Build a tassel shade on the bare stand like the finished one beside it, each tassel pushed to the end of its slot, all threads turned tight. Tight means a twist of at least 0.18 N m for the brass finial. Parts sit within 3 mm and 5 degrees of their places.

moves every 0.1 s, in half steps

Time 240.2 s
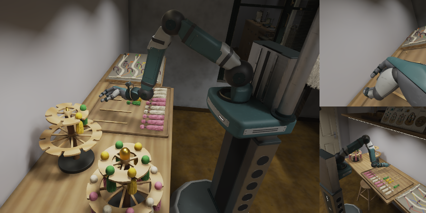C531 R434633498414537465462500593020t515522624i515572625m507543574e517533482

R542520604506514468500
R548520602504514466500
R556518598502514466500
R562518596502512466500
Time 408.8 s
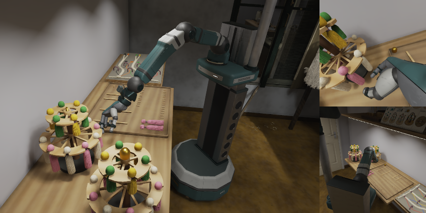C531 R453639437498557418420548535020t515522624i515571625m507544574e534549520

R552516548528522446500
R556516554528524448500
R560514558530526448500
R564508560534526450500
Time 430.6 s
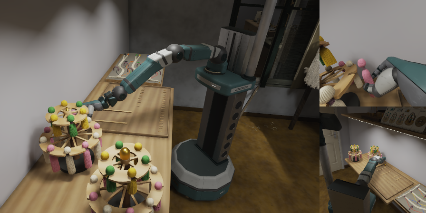C531 R418638445475548416403493525009t520530624i515563625m507545562e525579527

R500504502520490528500
R500506502522488532500
R500502500512494520500
R500500500504498506500
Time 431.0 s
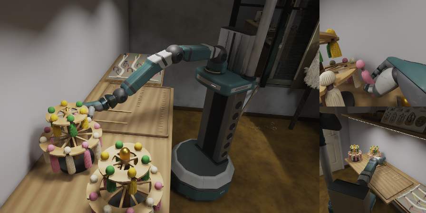C531 R417639445471553420405474518009t518530624i515563625m507545562e524580527

hold
hold
R500500494494502496500
R502500488490502494500
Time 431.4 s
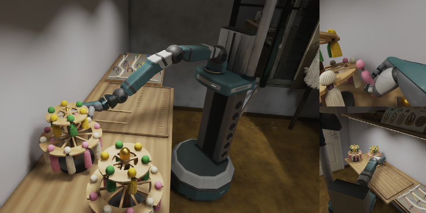C531 R417639445471552420405475518009t518530624i515563625m507545562e524581527

R504500482490502492500
R504498480490500492500t498510497m500500501
R504498480
R504502480498498498500
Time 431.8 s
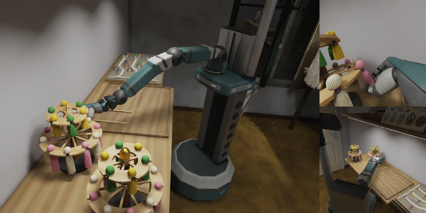C531 R418639441473548417404481520009t517530624i515563625m507545562e525583526

R504500478
R504500478500498500500
R504500484500498500500
R502500488
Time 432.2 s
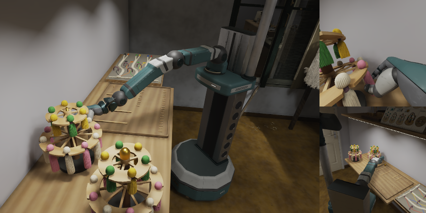C531 R419639437475548416403482518009t517530624i515564625m507545563e526587524

hold
hold
hold
Ri502488497
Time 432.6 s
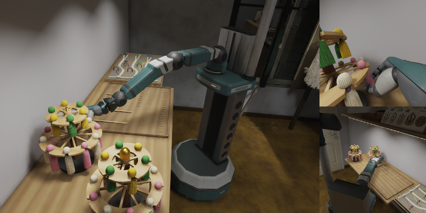C531 R419639436475548416403482518009t517530624i515564625m507545563e526588524

hold
hold
hold
hold
Rt500505499i501494499
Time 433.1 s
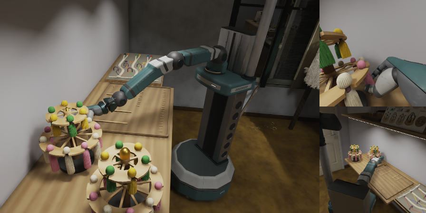C531 R419639436475548416403482518009t517530624i515563626m507545563e526588524

Rt500501500i499500500
Rt500498500i500502500
Rt500496500i500504500
Rt499493500i500507499m500500502
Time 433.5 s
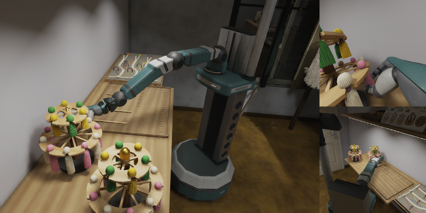C531 R419639436475548416403482518012t517528624i515566626m507545563e526588524

Rt499493500m500500504
Rt499496500m500500506
Ri500501500m500500506
Rm500500506
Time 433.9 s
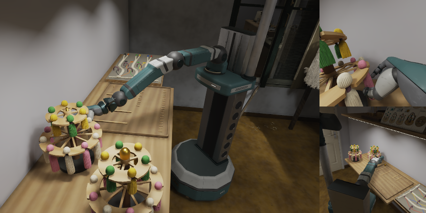C531 R419639436475548416403481518021t516522624i515572625m507545569e526588524

Rm500499505
hold
hold
R502500512m500500501
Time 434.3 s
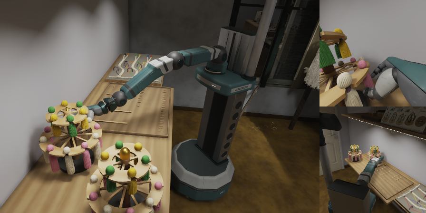C531 R419639436475548416403481518021t516522624i515572625m507544573e526588524

R506500528502502500500
R510496548502504500500
R510494566504506500500
R504488582510506500500
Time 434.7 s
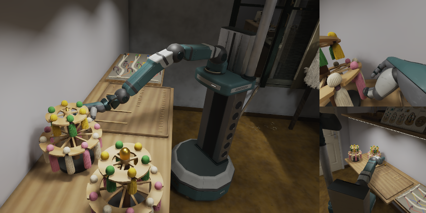C531 R421639445473549417404481520021t516522624i515572625m507544574e525576527

R498484594514508500500
R494480602518508498500
R492478606520508498500
R494476606520508498500
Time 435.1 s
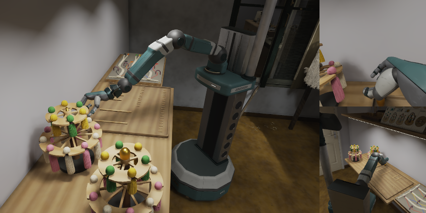C531 R420635466469559425405479523021t516522624i515572625m507544574e525561535

R498476606520506498500
R502474608522506498500
R504474608522506496500
R508476606520506496500
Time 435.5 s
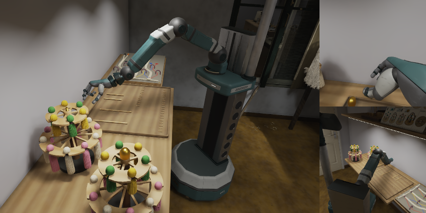C531 R420631489466569436406477525021t516522624i515572625m507544574e528548545

R512476604520506496500
R516474606520506494500
R518472606520506494500
R522472604520504494500
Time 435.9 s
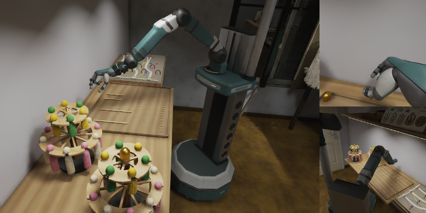C531 R423626511466578448406476525021t516522624i515572625m507544574e532537554

R526472602520504492500
R530472602520504492500
R534472600518504492500
R538470600518504492500
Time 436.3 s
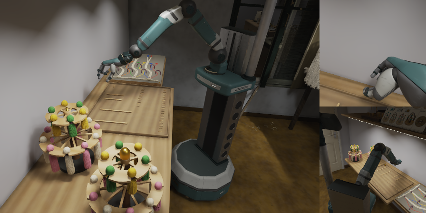C531 R429620532469586460406477525021t516522624i515572625m507544574e540527563

R540470598518504490500
R544468596518504490500
R548468594518502488500
R552468592518502488500
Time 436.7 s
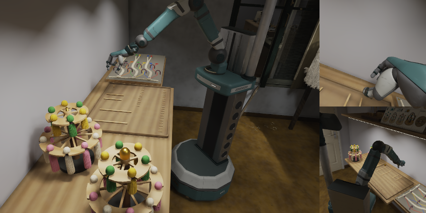C531 R439614552474592472405480525021t516522624i515572625m507544574e550519570

R556468590516502488500
R558466586516502488500
R562464584516502488500
R564464582516502486500
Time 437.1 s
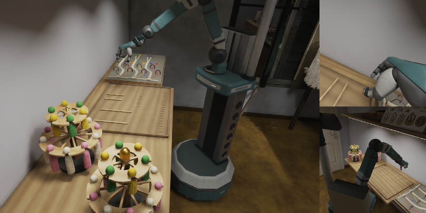C531 R451607570481597483404485524021t516522624i515572625m507544574e563512574

R568464580514500486500
R572462576514500486500
R574460572514500484500
R576460568512500484500
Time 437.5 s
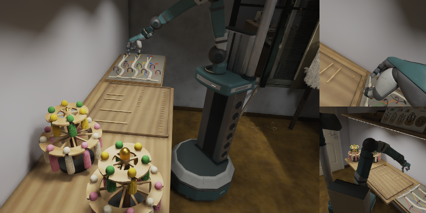C531 R467600585490599493403492523021t516522624i515572625m507544574e577508576

R576462564512500484500
R564466552510500488500
R548474538506500490500
R526486522504500494500
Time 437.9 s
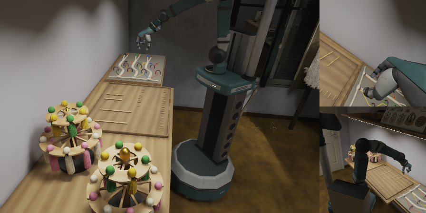C531 R480593596499600499403499523021t516522624i515572625m507544574e589506575

hold
hold
hold
hold
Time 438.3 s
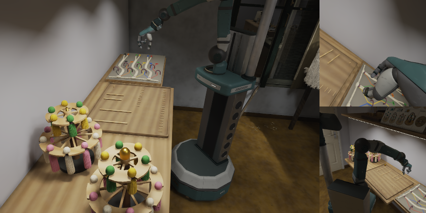C531 R482593597500600500403500523021t516522624i515572625m507544574e590506575

B500500503
B500500510
B500500519
B500500527
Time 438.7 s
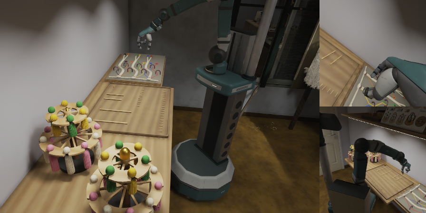C531 R481593592500600500402500520021t516522624i515572625m507544574e590506575

R500500498 B500500534
B500500541
B500500549
B500500555
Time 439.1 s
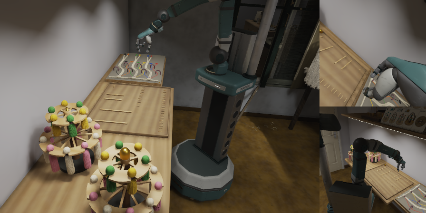C531 R481593576500600500400500507021t516522624i515572625m507544574e591506573

B500500561
B500500566
R500500498 B500500571
B500500575
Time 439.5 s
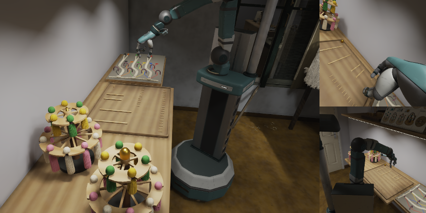C531 R484593552500600500401500488021t516522624i515572625m507544574e593506570

B500500579
B500500583
B500500585
B500500587
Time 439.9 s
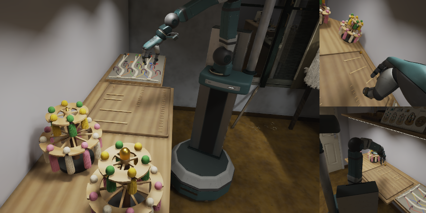C531 R495593523500600500407500465021t516522624i515572625m507544574e596506567

B500500588
B500500588
B500500588
B500500587
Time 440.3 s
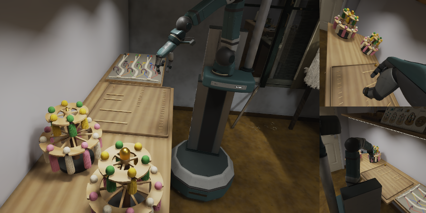C531 R513593497500600500418500442021t516522624i515572625m507544574e600506564

B500500585
B500500582
B500500579
B500500576
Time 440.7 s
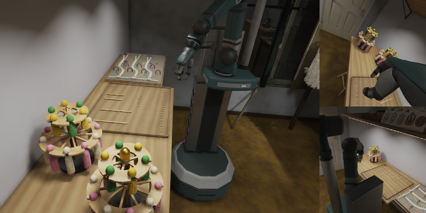C531 R536593477500600500434500425021t516522624i515572625m507544574e605506563

B500500571
B500500566
B500500560
B500500554
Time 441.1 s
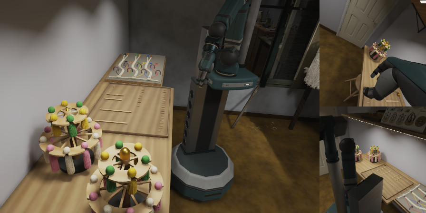C531 R556593465500600500449500414021t516522624i515572625m507544574e608506562

R500500500 B500500547
B500500540
B500500533
R500500500 B500500526
